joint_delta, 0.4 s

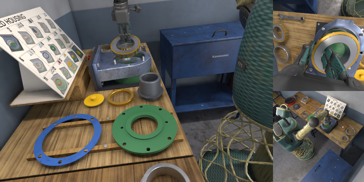R joints 153 28 23 116 -56 -64 43, 648 -273 1035, 2 -25 -97, -4 97 -25, 35. Torso joints 564. Base. Camera 481 559 1266, 14 -82 -55, -99 -11 -9

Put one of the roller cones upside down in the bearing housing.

R504512515516475505449466 B500500500
